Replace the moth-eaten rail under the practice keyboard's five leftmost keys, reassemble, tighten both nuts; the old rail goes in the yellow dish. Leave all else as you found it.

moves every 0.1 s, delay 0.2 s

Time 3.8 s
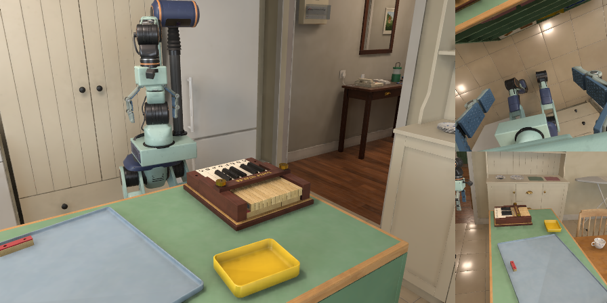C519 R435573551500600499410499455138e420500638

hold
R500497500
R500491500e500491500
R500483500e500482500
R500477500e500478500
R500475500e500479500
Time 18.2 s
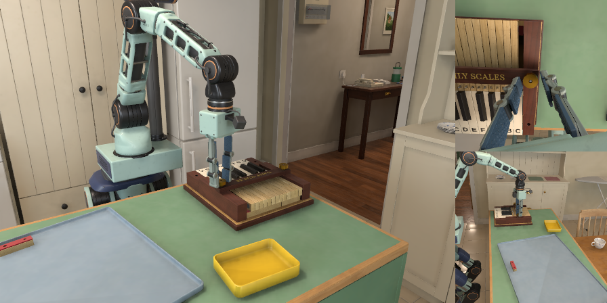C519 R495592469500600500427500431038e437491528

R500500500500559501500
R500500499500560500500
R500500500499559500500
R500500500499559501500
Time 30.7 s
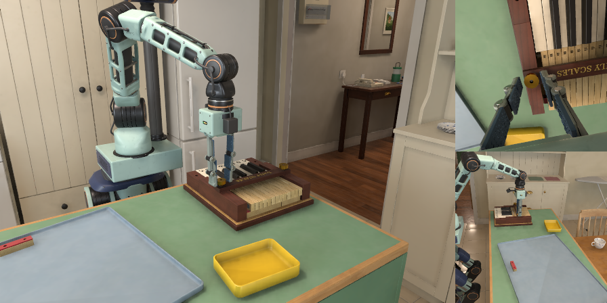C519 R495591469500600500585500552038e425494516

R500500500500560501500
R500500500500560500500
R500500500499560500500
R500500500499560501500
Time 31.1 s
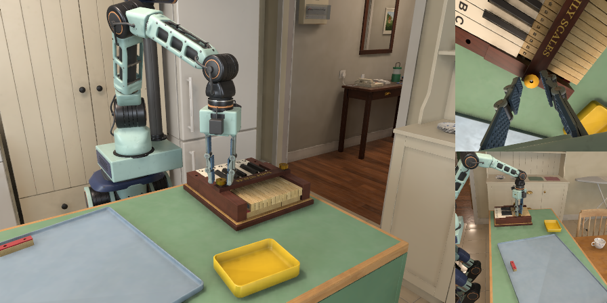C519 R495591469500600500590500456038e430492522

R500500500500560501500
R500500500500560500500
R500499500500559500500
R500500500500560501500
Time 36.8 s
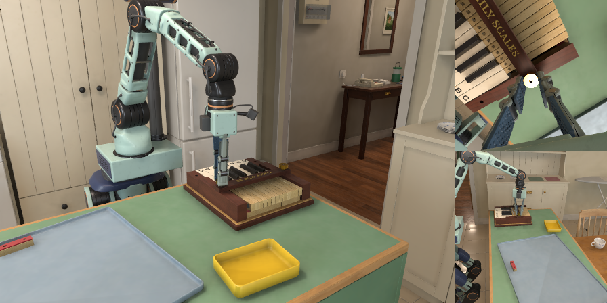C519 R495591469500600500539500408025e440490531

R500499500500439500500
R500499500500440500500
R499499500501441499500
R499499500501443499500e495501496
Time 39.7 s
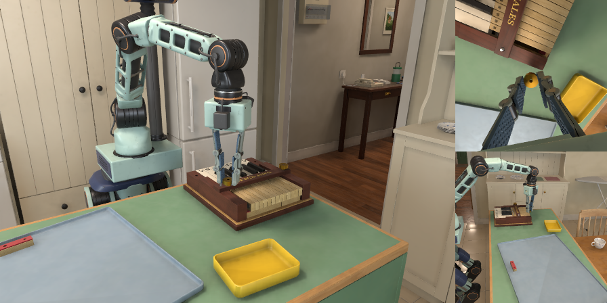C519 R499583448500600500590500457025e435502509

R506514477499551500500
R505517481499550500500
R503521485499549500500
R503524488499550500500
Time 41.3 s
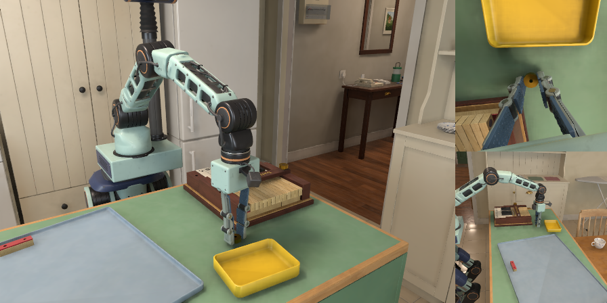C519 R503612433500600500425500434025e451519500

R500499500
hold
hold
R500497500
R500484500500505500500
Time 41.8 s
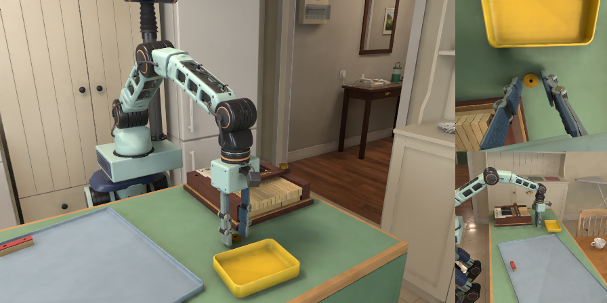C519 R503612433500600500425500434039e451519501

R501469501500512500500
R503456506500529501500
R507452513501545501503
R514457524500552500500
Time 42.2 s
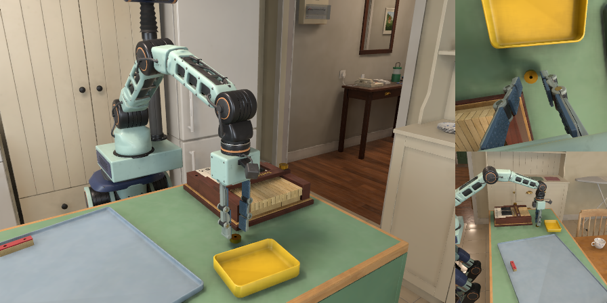C519 R503603433500600500416500445039e451515504

R520468535500553501500
R525481544500554501500
R526493546500553501500
R526498548500554500500
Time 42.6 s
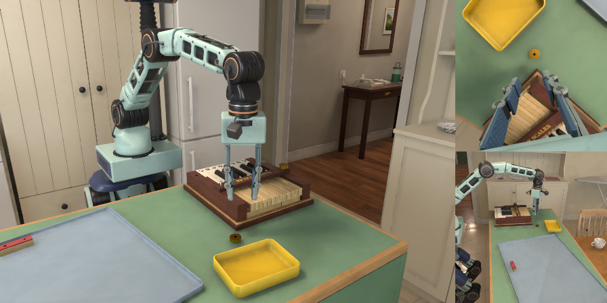C519 R509587443500600500400500509042e454509512

R527500548500554500500
R527500548500553500500
R527501547500553501500
R526500548501554501500
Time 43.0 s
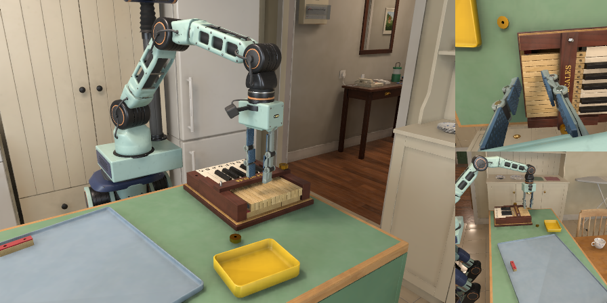C519 R521585464500600499437501578042e459503526

R525500546500551500500
R519500534500538500500
R512500520500523500500
R508501513501517500500
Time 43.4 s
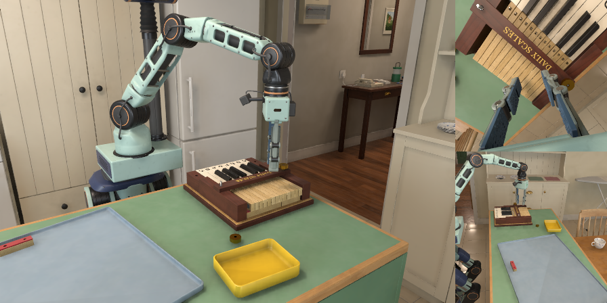C519 R533585486500600499517501599042e465501541

R507500513501515500500
R507500513500515500500
R507501513500515500500e510504517
R507503513500515500500e521510531
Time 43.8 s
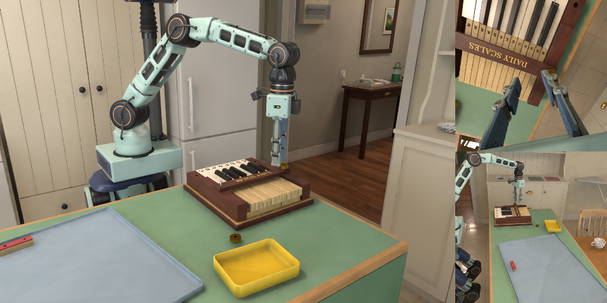C519 R536585492500600500539500592042e467501544

R508505514500515501500e529518540
R508505512500513500500e527521538
R505503506499507499500e516514523
hold
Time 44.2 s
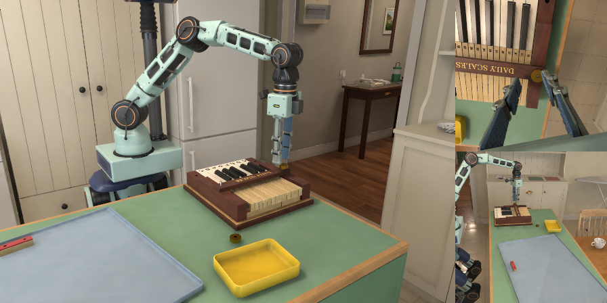C519 R540587498499600501559500581042e474505555

R499499498
hold
R500501500
R501506499
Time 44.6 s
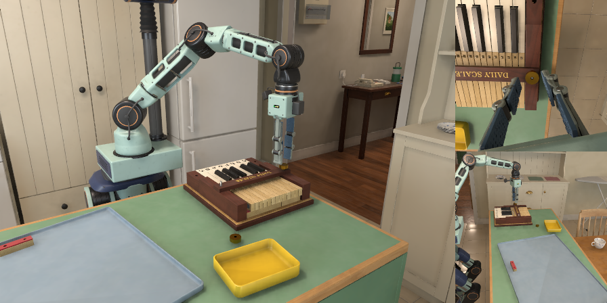C519 R541587500500600500564500577042e478508561

R502511499
R501513499
R500510500500500501500
R500505500
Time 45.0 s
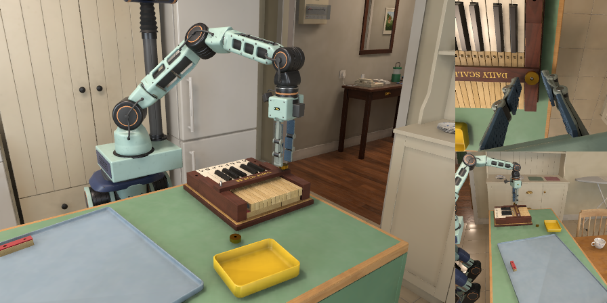C519 R541590500500600500564500577042e479509561

hold
R499500499500501500475
hold
R500500500
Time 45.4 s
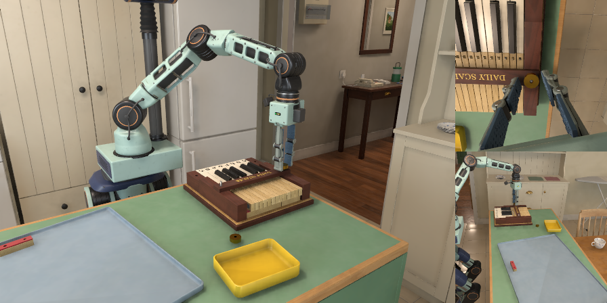C519 R541593500499600500564501577042e480510561

hold
hold
hold
hold
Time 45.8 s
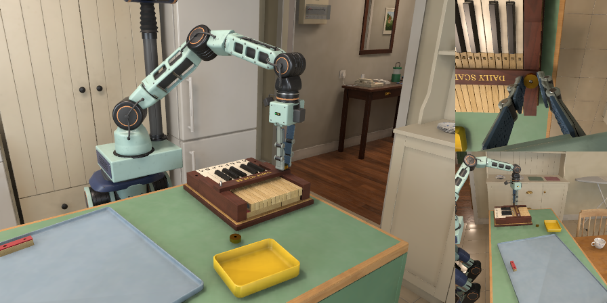C519 R542593500499600500564500576026e480510561

hold
R499499499500475500500
R499499499500450499500
R499499499501440499500
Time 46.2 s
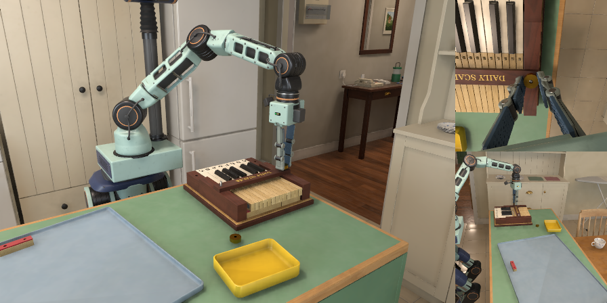C519 R542593500499600500561500579025e480510561

R499499499501439500500
R499499499501438500500
R499500499501440499500
R499500500501439499500e493494490
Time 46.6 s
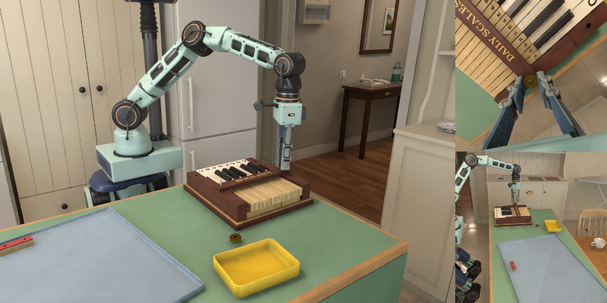C519 R542592500499600500479500598025e476507557

R499500500501439500500
R499500500501439500500
R499500500501440500500
R499500500501440500500
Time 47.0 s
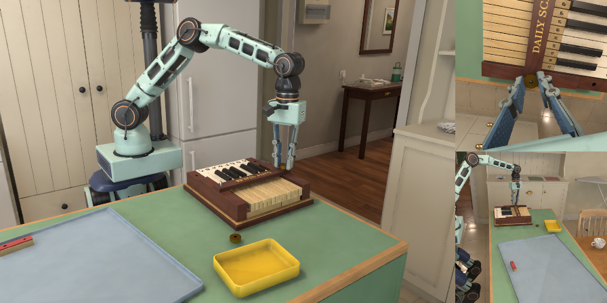C519 R542592500500600500410500544025e473504552

R499500500501440500500
R499500500501441500500
R499500500501439500500
R499500500501440500500e496499491
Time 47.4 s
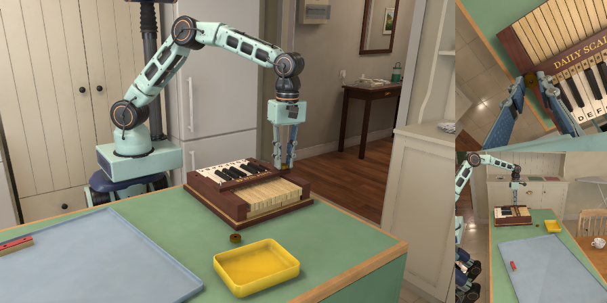C519 R542592499500600500410500457025e470503547

R499500500501440500500
R499500500501439500500
R499500500501440500500
R499500500501441500500
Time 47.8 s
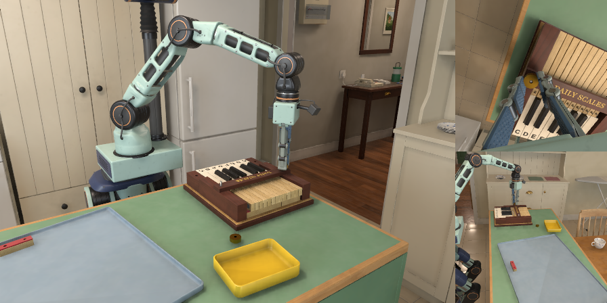C519 R542592499500600499488499401025e467502542

R499500500501441500500
R499500500501440500500
R499500500501440500500
R499500500501439500500
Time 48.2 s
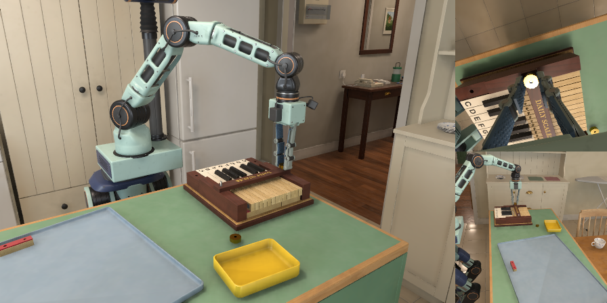C519 R542592499500600499561499421025e465501538

R499500501501440501500
R499500501501440501500e497502491
R499500501501440501500
R499500501501440501500
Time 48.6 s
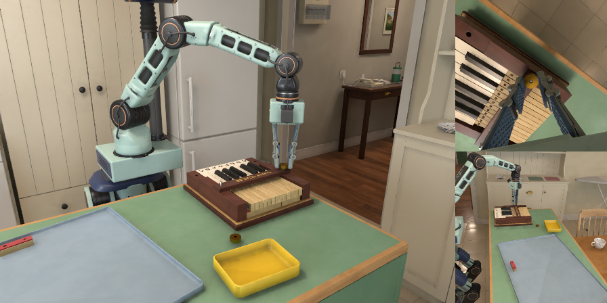C519 R542592499500600499599500510025e462502532

R499500501501443501500
R499500501501457501500
R499500501501472500500
R499500501501479500500
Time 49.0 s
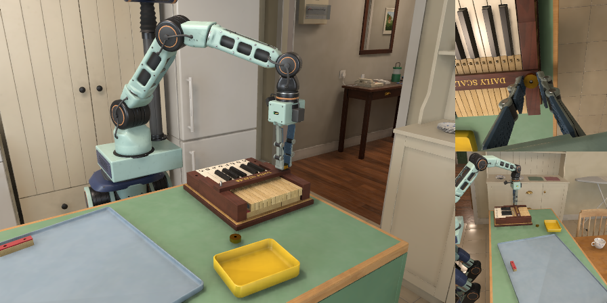C519 R541592499500600499567501574025e460502529

R499500501501480501500
R499501502501481501500e494510477
R499500502501482501500e488517461
R499500501501488500500e490515469
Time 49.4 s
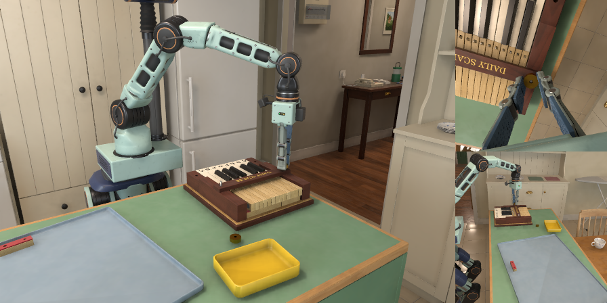C519 R541592499500600499539501592025e460503526

hold
hold
hold
R500499501501502500513
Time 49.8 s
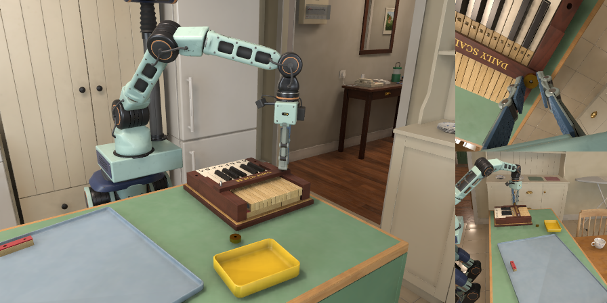C519 R541592499500600499526501597025e456508516

R500499501501508500500
R500500501501528500500
R500501501500548500500
R500500501500558500500
R500499500499561500500
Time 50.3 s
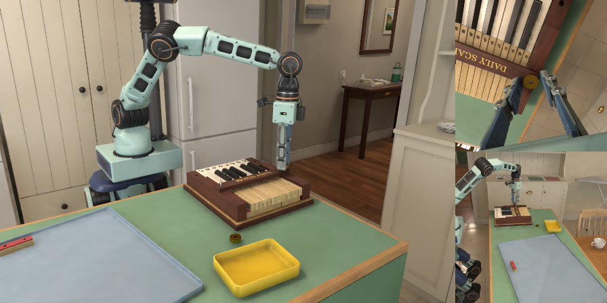C519 R541592499500600500543500590038e457507516

R500500500499560500500
R500500500500559500500
R500500500500559501500
R500500499500561501500
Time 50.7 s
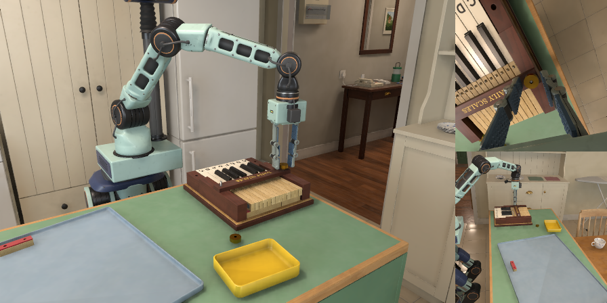C519 R541592499500600500597500524038e458505522

R500500500499560500500
R499500500499559500500
R500500501499560501500
R500500500500560501500
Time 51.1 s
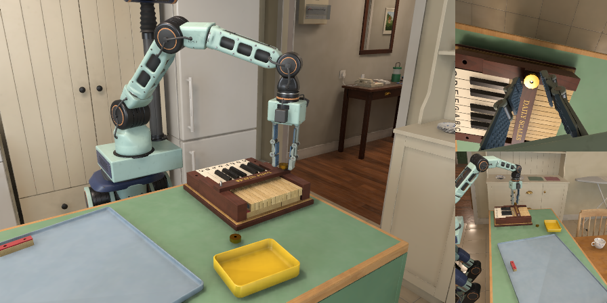C519 R541592499500600500580500440038e460503527

R500500500500559500500
R500500499499560500500
R500500500499559501500
R500500500499560501500
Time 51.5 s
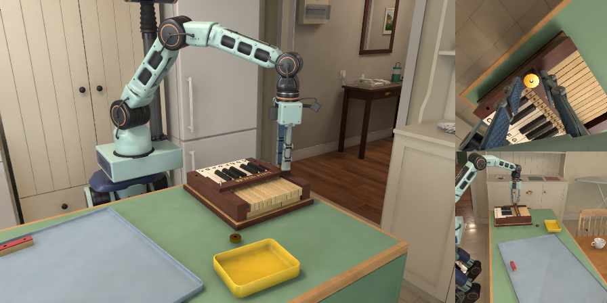C519 R541592499500600500492500400038e463502533

R500500500499560500500
R500500500500560500500
R500500500500560500500
R500500499499560500500
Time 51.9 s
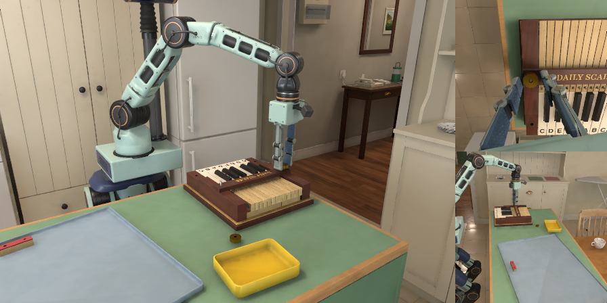C519 R541592499500600500424499435038e464502537

R500500500499559501500
R500500500500560500500
R500501500500560500500
R500500500499560501500
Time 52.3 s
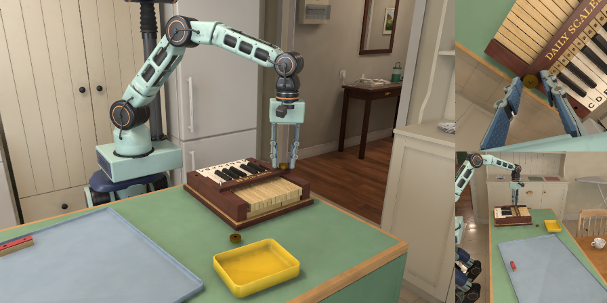C519 R541592499500600500402500518038e467502541

R500500500499559501500
R500500500499559500500
R499500500500560500500
R500500500500555500479
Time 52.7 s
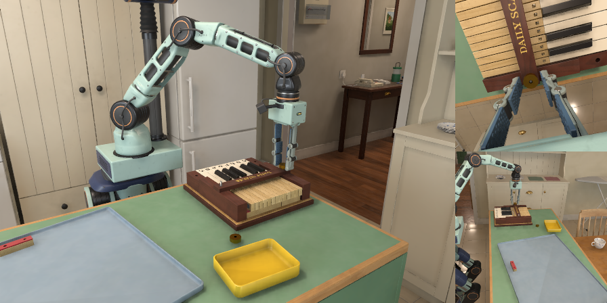C519 R541592500499600500452500588038e469503546

R501500500500535500500
R500500500
hold
R500500500500500501500
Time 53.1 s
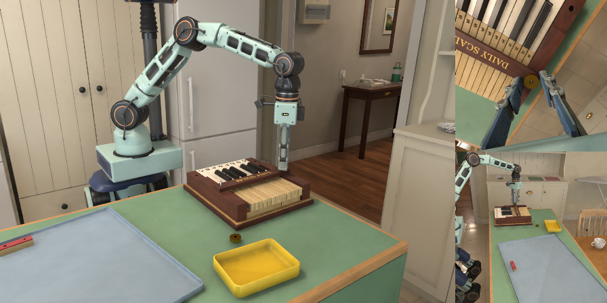C519 R541592500500600500524500597030e471503550

hold
hold
hold
R500500500500475500500
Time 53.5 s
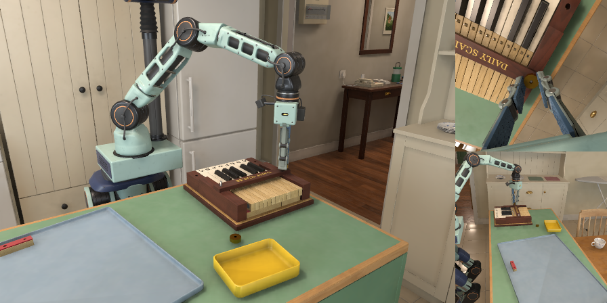C519 R541592500500600500526500597025e472504550

R500500500500450499490
R500500500500440499500
R500500500501440499500
R500500500501441500500
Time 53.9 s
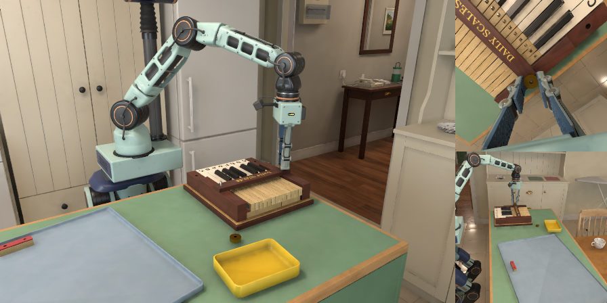C519 R541592499500600500468500595025e470503547

R500500500501440500500
R499500500501439500500
R499500500501440500500
R499500500502440500500
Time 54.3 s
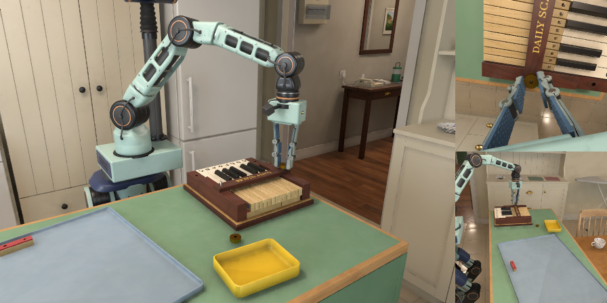C519 R541592499500600499411500545025e468502543

R499500500502440500500
R499500500501441500500
R499500501501440500500
R499500500501440500500
